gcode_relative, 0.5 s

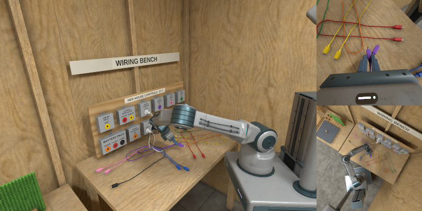R 442 -268 58, -53 -22 -82, -38 93 0, 12. Base. Camera 445 765 658, 9 -95 -31, -100 -8 -5

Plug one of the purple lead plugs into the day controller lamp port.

G91 G1 X-1.3 Y-26.4 Z109.7 A0.0 B-0.4 C10.5 S0.0
